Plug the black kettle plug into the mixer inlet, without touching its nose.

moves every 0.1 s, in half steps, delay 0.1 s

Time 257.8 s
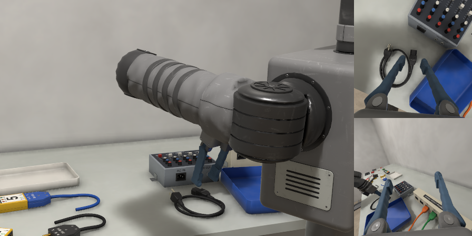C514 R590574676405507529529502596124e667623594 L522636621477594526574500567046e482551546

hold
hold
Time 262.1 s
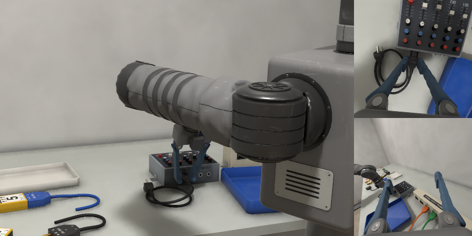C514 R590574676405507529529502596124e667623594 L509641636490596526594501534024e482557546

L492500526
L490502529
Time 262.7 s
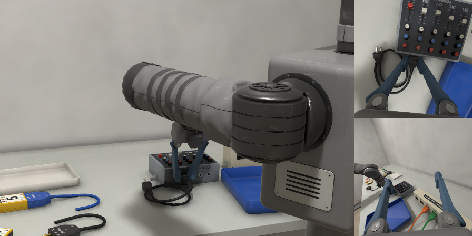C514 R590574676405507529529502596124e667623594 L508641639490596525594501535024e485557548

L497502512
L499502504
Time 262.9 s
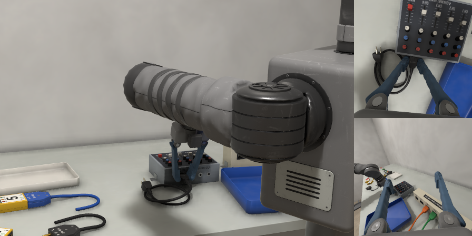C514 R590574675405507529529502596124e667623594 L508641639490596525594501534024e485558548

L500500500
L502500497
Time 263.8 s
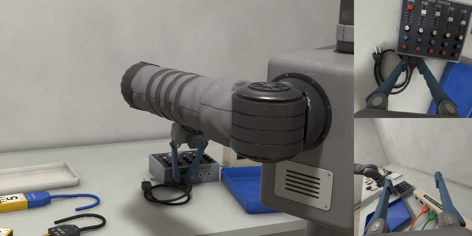C514 R590574676405507529529502596124e667623594 L507641639490596526594501534024e484557547

hold
hold
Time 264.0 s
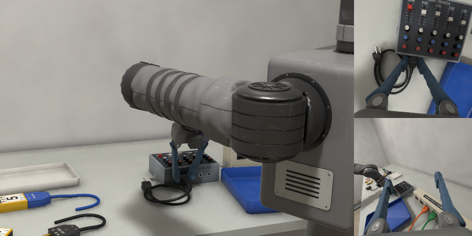C514 R590574676404507529529502596124e667623594 L508641639490596526594501534034e484557547

hold
L502488494
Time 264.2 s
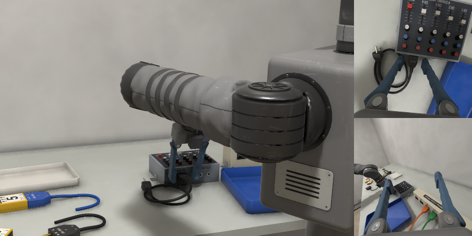C514 R590574676404507529529502596124e667623594 L508641639490596526594501534052e484557547

L506466487e485482490
L508442477
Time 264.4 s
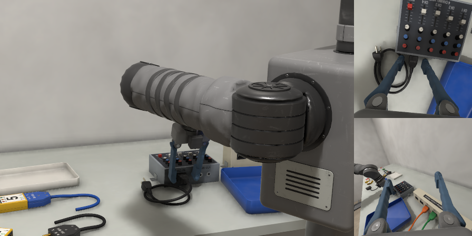C514 R590574676404507529529502596124e667623594 L508641639490596526594501534052e484557547

L513424466504500501500
L516416458506500502500
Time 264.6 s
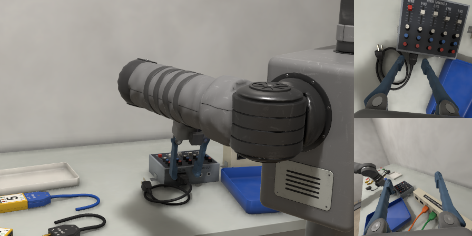C514 R590574676404507529529502596124e667623594 L508637637490596527594501534052e482555546

L518418452506500502500
L518424452506498502500
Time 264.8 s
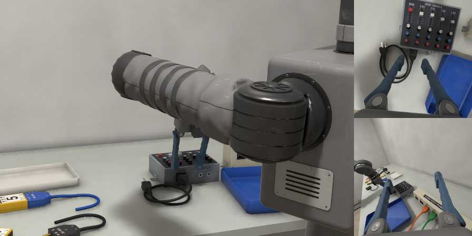C514 R590574676404507529529502596124e667623594 L510630634489595529594501534052e479550543

L515434455504498501500
L513450463
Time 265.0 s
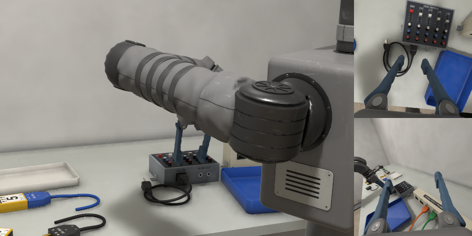C514 R590574676404507529529502596124e667623594 L511623630488595531594500534052e476545541

L508472477501500498500
hold
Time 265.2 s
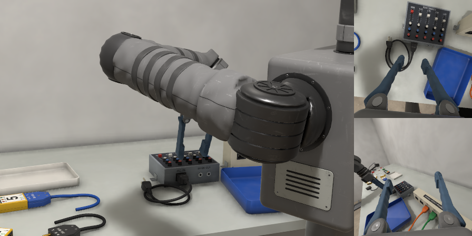C514 R590574676404507529529502596124e667623594 L512618627488594532594500535052e474541538

L501496498500500500500
hold
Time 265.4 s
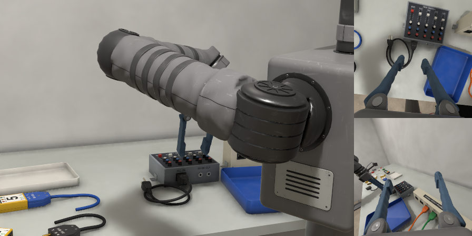C514 R590574676404507529529502596124e667623594 L513617625488594532594500535052e473540537

hold
hold
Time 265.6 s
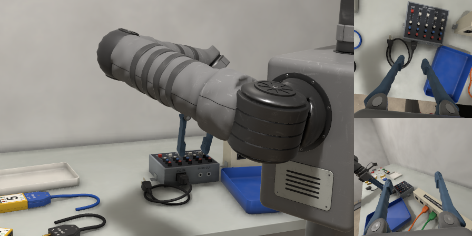C514 R590574676405507529529502596124e667623594 L513617625488594532594500535052e473540537

hold
hold
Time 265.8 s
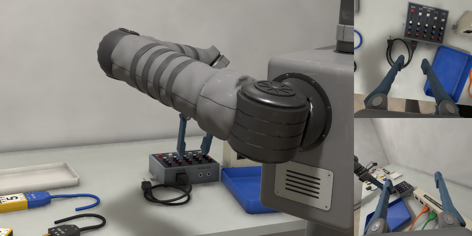C514 R590574676405507529529502596124e667623594 L513617625488594532594500535052e473540537

hold
hold
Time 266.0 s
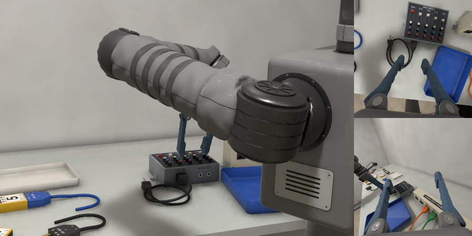C514 R590574676405507529529502596124e667623594 L513617625488594532594500535052e473540537

hold
hold
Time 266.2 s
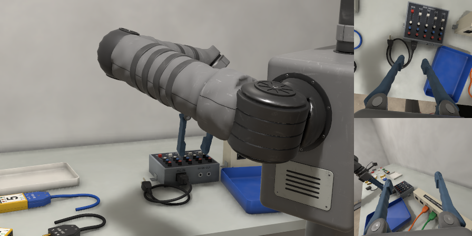C514 R590574676405507529529502596124e667623594 L513617625488594532594500535052e473540537

hold
hold
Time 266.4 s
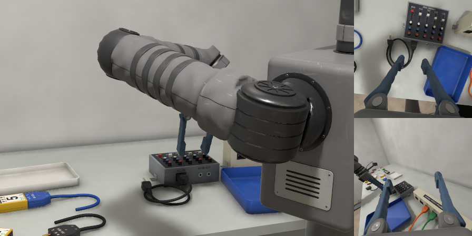C514 R590574676405507529529502596124e667623594 L513617625488594532594500535052e473540537

done
